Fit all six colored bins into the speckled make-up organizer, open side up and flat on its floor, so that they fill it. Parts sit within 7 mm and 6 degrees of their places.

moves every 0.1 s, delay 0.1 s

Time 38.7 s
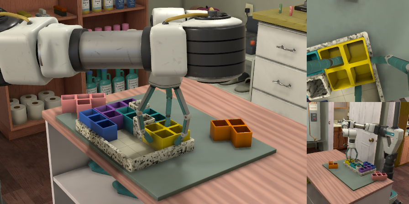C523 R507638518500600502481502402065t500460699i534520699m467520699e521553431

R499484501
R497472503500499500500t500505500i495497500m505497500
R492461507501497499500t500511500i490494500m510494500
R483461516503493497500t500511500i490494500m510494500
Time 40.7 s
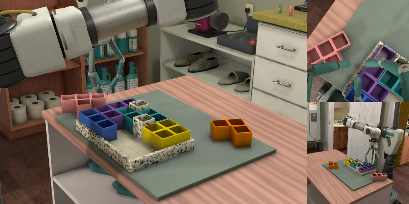C523 R463622571505598518568510427033t500477699i520512699m480512699e517541488

R468509538488485502500
R474512530489489502500
R481515522491492502500
R488513513494495501500
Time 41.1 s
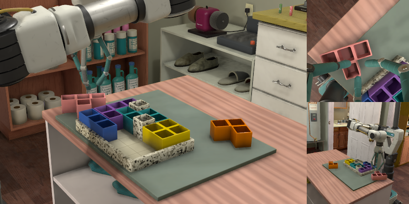C523 R454625581501600506578503438033t500477699i520512699m480512699e507544508

R494509506496497501500
R497503502
R499500501500500500500
R499499500
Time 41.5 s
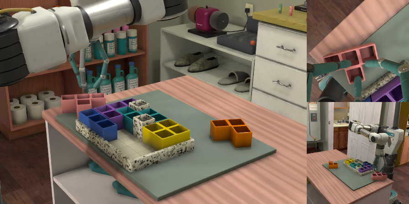C523 R451629584499600500581500441033t500477699i520512699m480512699e504547513

hold
R499500500
R499506500
R499513500
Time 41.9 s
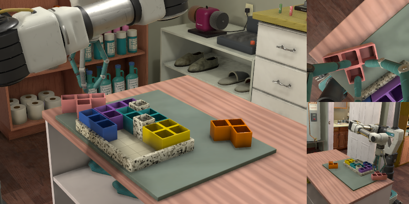C523 R451629584500600500581500441033t500477699i520512699m480512699e504547513

R499518500
R498520500
R499519500
R499518500t500502500i498499500m502499500
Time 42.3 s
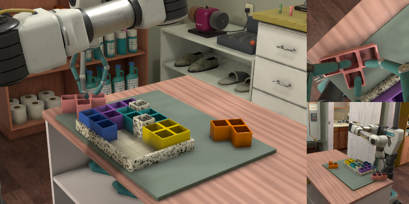C523 R451634584500600500581500441033t500477699i520512699m480512699e504550514

R499514500t500504500i496497500m504498500
R500511499t500504500
R501506499t500504500i496497500m504497500
R502503498t500504500i496498500m504497500
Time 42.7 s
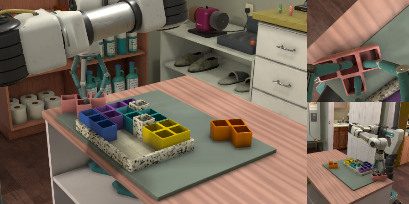C523 R451639584500600500581500441026t500481699i517509699m483510699e505553514

Rt500504500i496498500m504497500
Rt500504500i495498500m505498500
Rt500504500i495498500m505498500
Rt500504501i495498500m506498500
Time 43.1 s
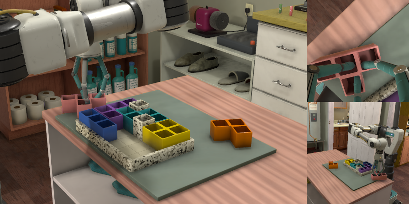C523 R452640583500600500581500441016t500486699i513507700m486507700e505553513

Rt500504500i494497499m506497499
Rt500505500i498500499m503500499
Rt500506500
hold
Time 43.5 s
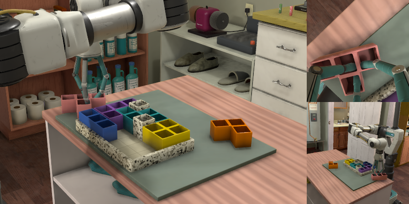C523 R452640583500600500581500441012t500491700i513506700m487506700e505553513

R499496500t500506497i486493495m514493495
R499488500501501499500t500514493i474486489m525485489
R499478498504503499500t500522489i465480482m535480482
R500468494508506498500i467483483m533482483
